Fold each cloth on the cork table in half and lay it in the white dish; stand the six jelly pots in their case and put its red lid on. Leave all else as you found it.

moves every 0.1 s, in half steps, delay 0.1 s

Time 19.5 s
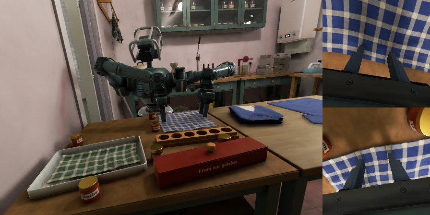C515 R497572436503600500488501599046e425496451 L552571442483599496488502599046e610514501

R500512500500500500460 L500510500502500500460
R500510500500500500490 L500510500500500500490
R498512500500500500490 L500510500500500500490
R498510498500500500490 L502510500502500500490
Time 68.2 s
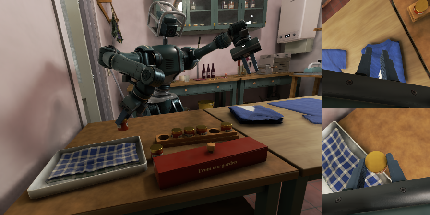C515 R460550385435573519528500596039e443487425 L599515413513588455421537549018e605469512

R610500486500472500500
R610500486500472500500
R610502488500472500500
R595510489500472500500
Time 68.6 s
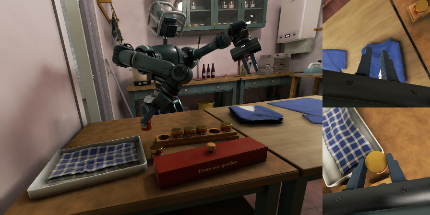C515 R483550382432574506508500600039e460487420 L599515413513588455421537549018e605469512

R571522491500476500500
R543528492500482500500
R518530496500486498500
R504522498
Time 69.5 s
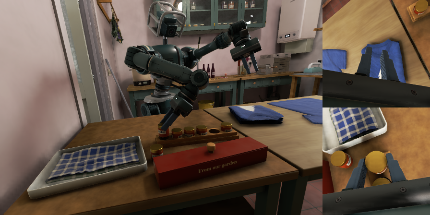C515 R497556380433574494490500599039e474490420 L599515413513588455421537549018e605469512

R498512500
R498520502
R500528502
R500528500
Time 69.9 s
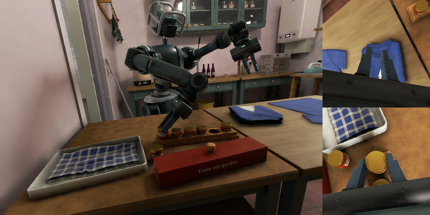C515 R496560380433574494490500600039e474491420 L599515413513588455421537549018e605469512

R500520500
R500512500500500500518
hold
hold
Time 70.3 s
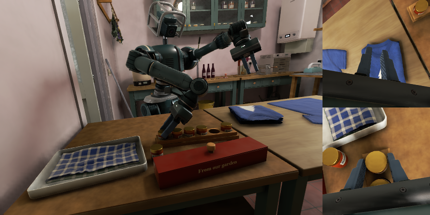C515 R496563380433574494490500600048e475494420 L599515413513588455421537549018e605469512

hold
R500498500
R500490500
R500480500
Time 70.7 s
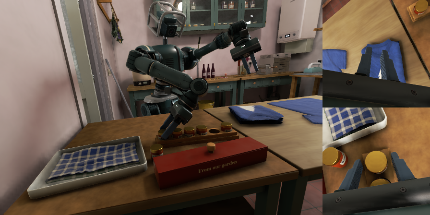C515 R496563380433574494490499599057e475494420 L599515413513588455421537549018e605469512

R500468498498500498500
R498460496499502492500
R497470488499504484500
R496484480500508476500
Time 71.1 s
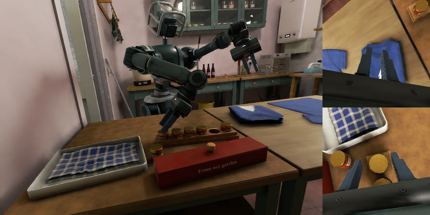C515 R496556379436576494491501600057e472491420 L599515413513588455421537549018e605469512

R492498473499510468500
R493502469497510464500
R493504469497510464500
R493504469497510464500
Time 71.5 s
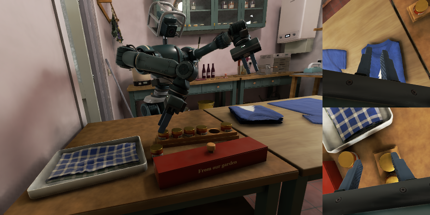C515 R495556373455589496498503600057e464489420 L599515413513588455421537549018e605469512

R493506467499510464500
R493504467499510464500
R493502467497510464500
R495502467497512464500
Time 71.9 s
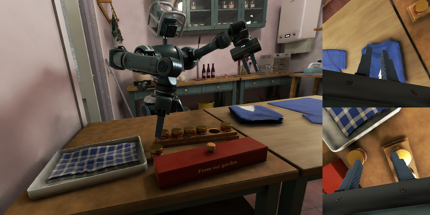C515 R494557367480598498506504600057e455490421 L599515413513588455421537549018e605469512

R495502467497512464500
R495500467497510464500
R493500467497510466500
R495500469499510468500
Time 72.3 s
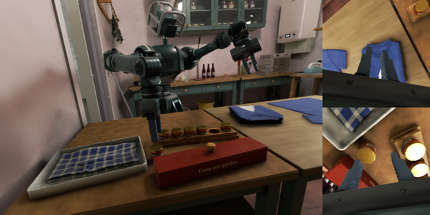C515 R492557360506600497515503599057e449491423 L599515413513588455421537549018e605469512

R496500476498508474500
R498498482498504482500
R497500492499502490500
R498500498
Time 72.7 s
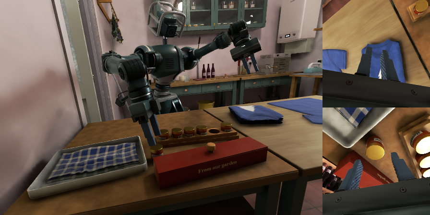C515 R492557355522597495520501598057e446493424 L599515413513588455421537549018e605469512

hold
hold
R502508500
R502520500e506502497
R502536500e511506495
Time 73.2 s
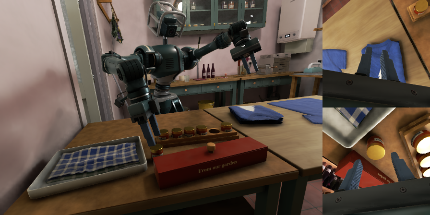C515 R492557355523597495520500598057e445494424 L599515413513588455421537549018e605469512

R502544498
R502540500
R500526500500502500500
R500512500
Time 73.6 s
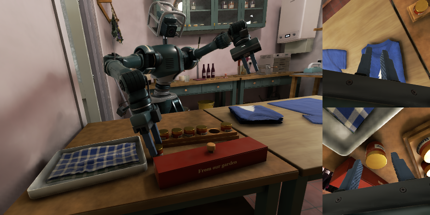C515 R492565355523597495520500598057e448496423 L599515413513588455421537549018e605469512

hold
hold
R500500500500500500460
R500500500500500500460
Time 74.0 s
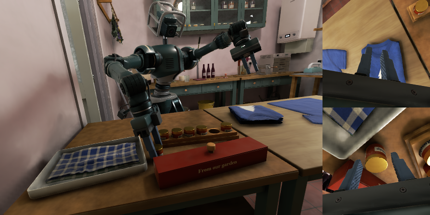C515 R492567355523597495521500598057e448496423 L599515413513588455421537549018e605469512

R500500500500500500460
R500500500500500500460
R500498500500500500490
R500498500500500500490
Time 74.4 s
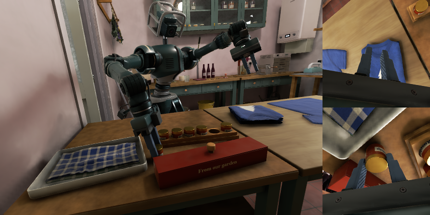C515 R492567355523597495521500598040e448496423 L599515413513588455421537549018e605469512

R500496500500500500490
R500484500
R500466500
R506442503
R517426510
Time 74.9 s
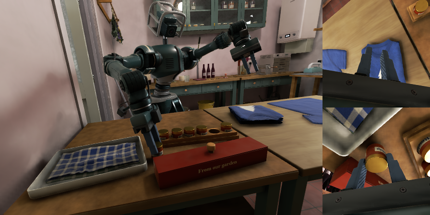C515 R492563355523597495521500598039e447495423 L599515413513588455421537549018e605469512

R542438522
R565460536
R586484546
R596494551
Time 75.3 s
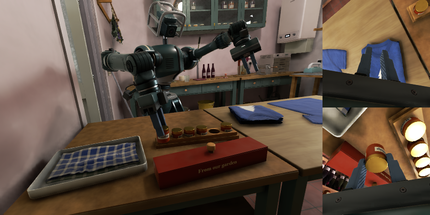C515 R500551359523597495521500598039e446491424 L599515413513588455421537549018e605469512

R601500556
R599500555e537492489
R600500553
R600500553
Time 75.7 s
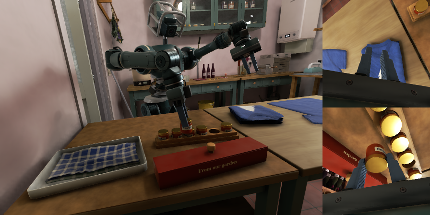C515 R520551370522597495521500598039e452490422 L599515413513588455421537549018e605469512

R598502553
R594504551
R575514541
R552526529
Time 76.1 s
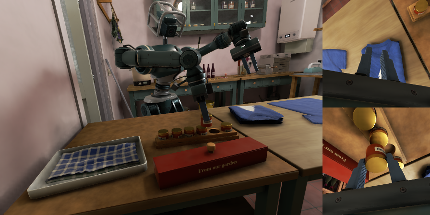C515 R541551381522597495521500598039e464489420 L599515413513588455421537549018e605469512

R525532514
R510528505
R500516500
hold
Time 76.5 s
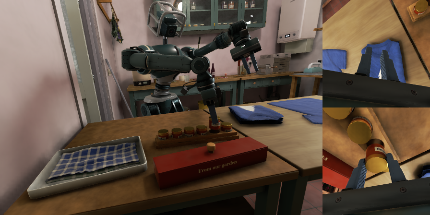C515 R548557385523597495521500598039e469492420 L599515413513588455421537549018e605469512

hold
hold
R500504500
R500510500
R500520502
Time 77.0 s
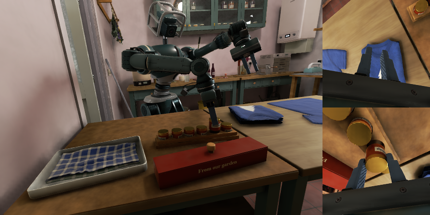C515 R548558385523597495521500598039e469492420 L599515413513588455421537549018e605469512

R500526502
R500528502
R500522500
R500514500
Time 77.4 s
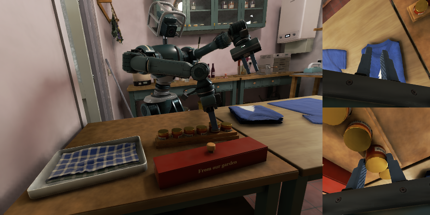C515 R548563385523597495521500598039e470495420 L599515413513588455421537549018e605469512

R500508500500500500518
hold
hold
hold
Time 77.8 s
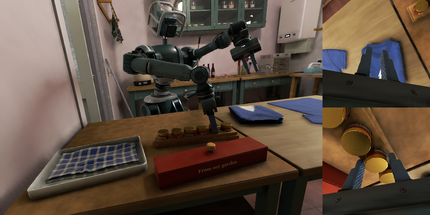C515 R548565385523597495521500598053e470496420 L599515413513588455421537549018e605469512

R500498500
R500492500
R500480500
R498464498500502500500
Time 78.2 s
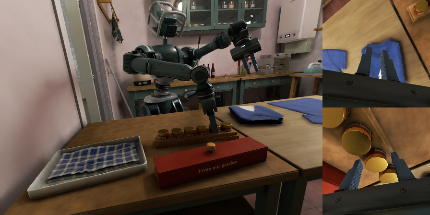C515 R548564385523597495521500598057e470495420 L599515413513588455421537549018e605469512

R497450492498506498500
R494448479496514496500
R487456465497522494488e486476499
R481472448495530491500
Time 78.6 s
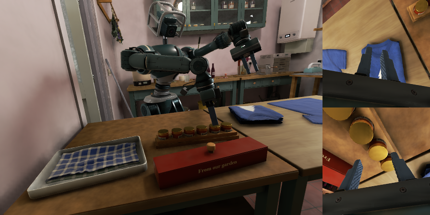C515 R547555383524597492526501597057e468492420 L599515413513588455421537549018e605469512

R476484436495534491500
R474492431495534491500
R474496431493534491500
R472498431493534491500
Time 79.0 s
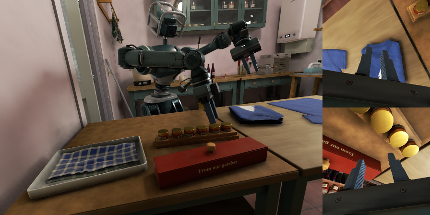C515 R543551371527595483547502588045e466490420 L599515413513588455421537549018e605469512

R470496429493534491500
R472496429493534489500
R472496431493534491500
R472496433493532491500
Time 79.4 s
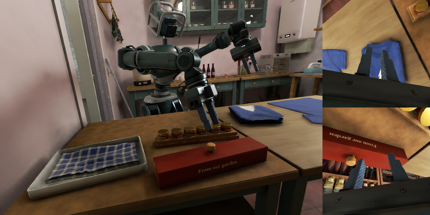C515 R537550356527592472568502573045e465491420 L599515413513588455421537549018e605469512

R476496437495530491500
R481496450495524493500
R487498467496516496500
R494498483498508498500
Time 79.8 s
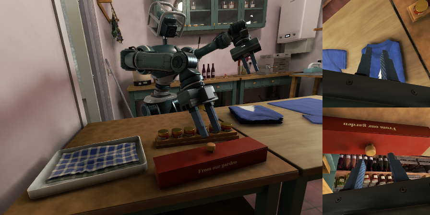C515 R531550343526589463582500557045e468492420 L599515413513588455421537549018e605469512

hold
hold
R500500500
hold
R500506500
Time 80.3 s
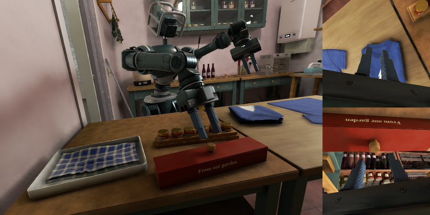C515 R531549341525589461584500554045e469492420 L599515413513588455421537549018e605469512

R500514500
R500528500
R500542500498502500500
R500544498
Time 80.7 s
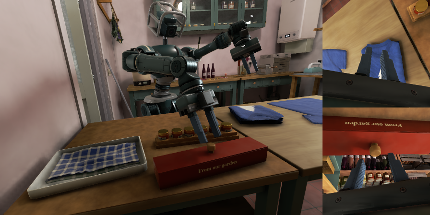C515 R531553341525589461584500554045e470493420 L599515413513588455421537549018e605469512

R500532498
R500518500
hold
hold
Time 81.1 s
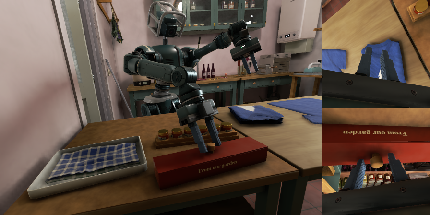C515 R531559341525588460584500553045e471496420 L599515413513588455421537549018e605469512

hold
R500500500500500500460
R500500500500500500460
R500500500500500500460
R500500500500500500464
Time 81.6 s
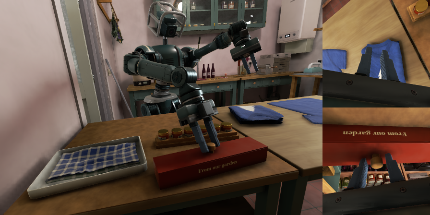C515 R531559341525588460584501553031e471497420 L599515413513588455421537549018e605469512

hold
hold
R500494500
R500484500
R500466500
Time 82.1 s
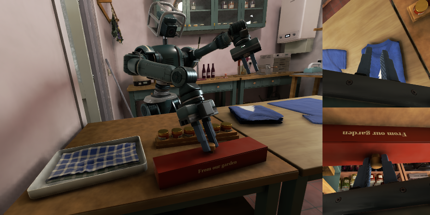C515 R531559341525588460584501554022e470496420 L599515413513588455421537549018e605469512

R500444500
R499434508500502500500
R498440522500504500500
R496458542500506500500
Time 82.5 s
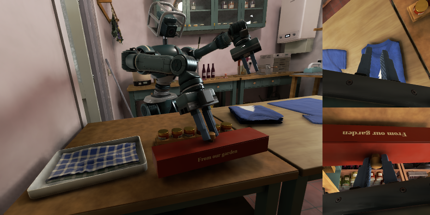C515 R531549342525588460585501553022e468492420 L599515413513588455421537549018e605469512

R496478562500508500500e449472505
R497492576500508500500
R496498582502508500500 L500500500
R496500584502508500500
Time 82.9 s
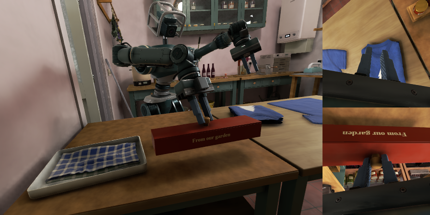C515 R530544354522588458587501548022e458486421 L599515413513588455421537549018e605469512

R496502584502506500500
R496502582500506500500
R497502580500506500500
R498500568500506500500
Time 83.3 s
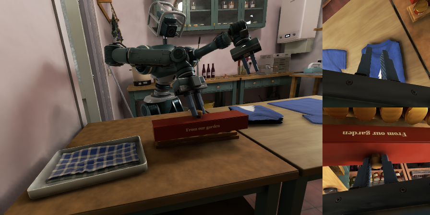C515 R529544371520588457590501544022e450486422 L599515413513588455421537549018e605469512

R497500550502504500500
R499500530
hold
R500500502
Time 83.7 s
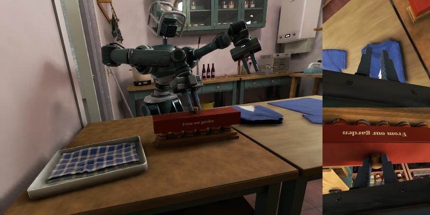C515 R529544382519588457591500541022e447486423 L599515413513588455421537549018e605469512

R500500500500502500500
R500500500
hold
hold
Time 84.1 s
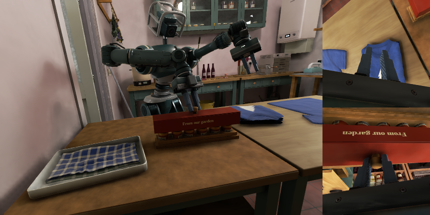C515 R529544383518588457592500540022e447486423 L599515413513588455421537549018e605469512

R500506500
R500514500
R500522500
R500526502500498500500
R500528502
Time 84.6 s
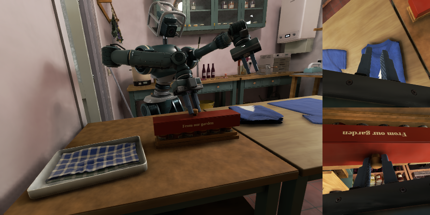C515 R529547383518588457592501540022e447487423 L599515413513588455421537549018e605469512

R500526502
R500524500
R500524500
R500522500
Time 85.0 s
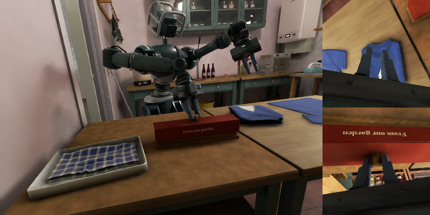C515 R529553383519588457591500541022e448489423 L599515413513588455421537549018e605469512

R500518500
R500514500e504500498
R500508500e504496498
hold
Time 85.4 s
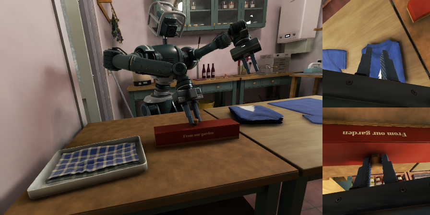C515 R529556383519588457591500541022e448490423 L599515413513588455421537549018e605469512

hold
hold
R498502500
R498498500502500500523
R500496500
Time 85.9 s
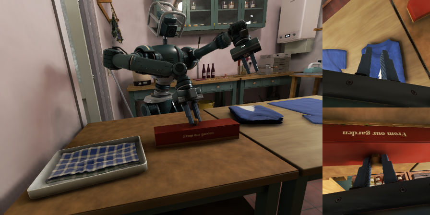C515 R529556383519588457591500541022e448489423 L599515413513588455421537549018e605469512

R500496500
hold
hold
hold
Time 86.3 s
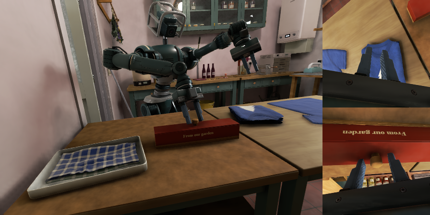C515 R529556383519589458591500541045e448489423 L599515413513588455421537549018e605469512

hold
R500494500
R500486500
R500472502
R498460504
R493450513498500500500
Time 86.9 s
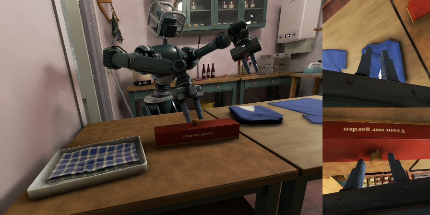C515 R529553383519589458591500541045e448488423 L599515413513588455421537549018e605469512

R488446525494500497500
R478444544490500495500
R471444558488500495500
R468448561488500495500
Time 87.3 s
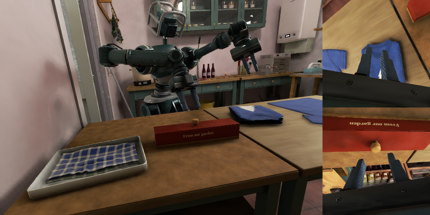C515 R526542388520587454591500541045e442486425 L599515413513588455421537549018e605469512

R468452559490500495500
R476462546492500495500
R485476531
R493490515498500498500
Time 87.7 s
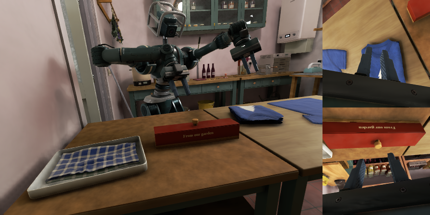C515 R520532400524582448591500541045e432485430 L599515413513588455421537549018e605469512

hold
R500500500
hold
hold
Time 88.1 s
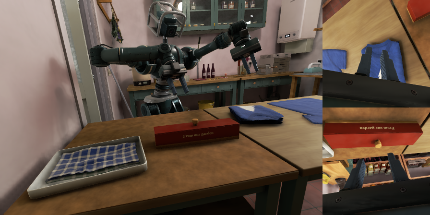C515 R519530402525581447591499541045e431485431 L599515413513588455421537549018e605469512

hold
hold
hold
hold
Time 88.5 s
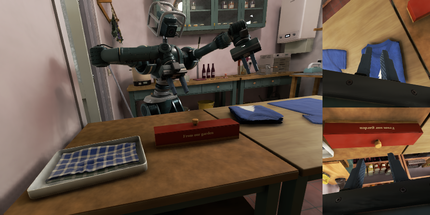C515 R519530402525581447591499541045e431485431 L599515413513588455421537549018e605469512

hold
hold
hold
hold
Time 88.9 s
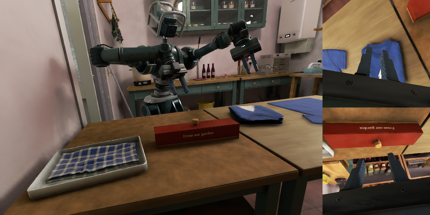C515 R519530402525581447591499541045e431485430 L599515413513588455421537549018e605469512

done
